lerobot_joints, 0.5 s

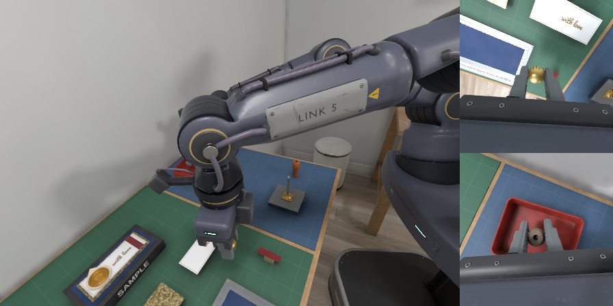R joints -7 66 -5 43 -21 39 9, 792 -148 48, 57 5 -82, 7 -100 -1, 23. L joints -29 57 -57 57 25 80 160, 610 207 118, 0 0 -100, -11 -99 0, 24. Torso joints 445. Base. Camera 549 423 456, 15 -82 -55, -99 -11 -11
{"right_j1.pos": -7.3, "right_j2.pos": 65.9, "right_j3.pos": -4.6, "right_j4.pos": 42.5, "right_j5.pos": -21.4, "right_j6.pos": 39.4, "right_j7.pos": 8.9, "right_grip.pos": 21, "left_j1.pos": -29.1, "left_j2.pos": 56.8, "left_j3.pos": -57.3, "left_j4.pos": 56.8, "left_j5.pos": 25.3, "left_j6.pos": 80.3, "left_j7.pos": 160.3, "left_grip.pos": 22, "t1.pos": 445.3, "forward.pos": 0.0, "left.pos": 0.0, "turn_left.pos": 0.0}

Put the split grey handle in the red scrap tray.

{"right_j1.pos": -7.1, "right_j2.pos": 66.5, "right_j3.pos": -4.8, "right_j4.pos": 43.1, "right_j5.pos": -21.5, "right_j6.pos": 38.2, "right_j7.pos": 9.2, "right_grip.pos": 38, "left_j1.pos": -29.1, "left_j2.pos": 56.8, "left_j3.pos": -57.3, "left_j4.pos": 56.8, "left_j5.pos": 25.3, "left_j6.pos": 80.3, "left_j7.pos": 160.3, "left_grip.pos": 11, "t1.pos": 445.3, "forward.pos": 0.1, "left.pos": 0.0, "turn_left.pos": 0.0}
